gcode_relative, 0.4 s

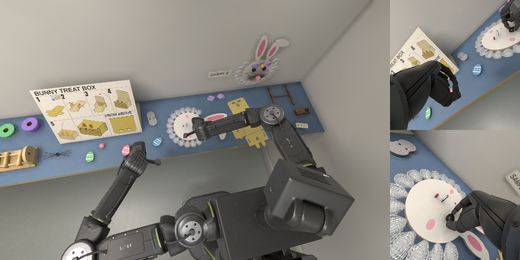R 520 82 42, 0 0 -100, 100 -7 0, 10, tips 13 23 105, 13 54 106, 6 37 61, -8 34 54, -18 33 48. L 394 349 150, 0 0 -100, -100 0 0, 0, tips 14 -34 90, 17 -43 91, 6 -37 57, -8 -35 51, -18 -34 46. Base. Camera 99 236 1019, 38 -14 -91, -21 -98 7

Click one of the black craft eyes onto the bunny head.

T1 G91 G1 X-0.8 Y-1.0 Z4.4 A0.0 B0.0 C0.0 S0.1
T1 M100 (thumb) -0.9 6.8 0.1
T1 M100 (index) 0.0 -7.3 0.2
